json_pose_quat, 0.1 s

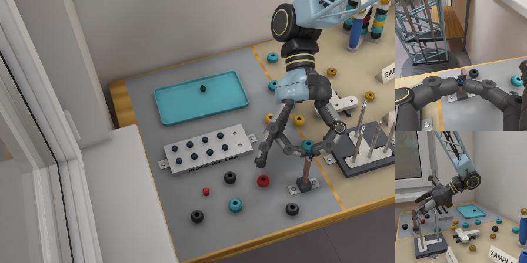R 502 189 875, -85 15 -50, 17 99 0, 7, tips 0 -17 158, 30 101 174, 0 14 161, -30 95 177. Base. Camera -47 462 1715, 62 -6 -78, -19 -98 -8
{"arm": {"position": [0.502, 0.189, 0.875], "rotation": [0.499, -0.075, -0.862, -0.043], "gripper": 0.007, "thumb": [0.000, -0.017, 0.158], "index": [0.030, 0.101, 0.174], "middle": [0.000, 0.014, 0.161], "ring": [-0.030, 0.095, 0.177]}, "base": [0.000, 0.000, 0.000]}

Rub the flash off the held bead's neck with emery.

{"arm": {"position": [0.500, 0.190, 0.862], "gripper": 0.000, "thumb": [0.000, -0.007, 0.152], "index": [0.030, 0.100, 0.174], "middle": [0.000, -0.002, 0.151], "ring": [-0.030, 0.095, 0.176]}}
